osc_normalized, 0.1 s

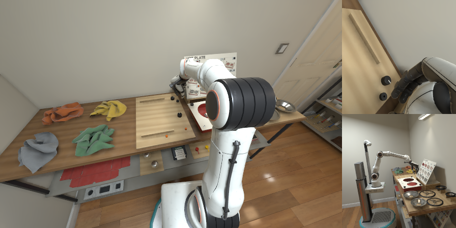R 723 18 116, 8 -26 -96, 91 42 -4, 29, tips 21 42 177, 34 91 178, 9 92 178, -14 57 94, -30 55 85. Base. Head -5 45. Camera 22 150 621, 70 -6 -71, -9 -100 0

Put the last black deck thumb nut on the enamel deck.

[0.056, -0.002, -0.070, -0.005, 0.001, 0.077, 0.58, 0.000, 0.000, 0.000, 0.000, 0.000, 0.000, 0.000, 0.000, 0.000, 0.000, 0.000, 0.000, 0.000, 0.000, 0.000, 0.000, 0.000, 0.000, 0.000, 0.000]
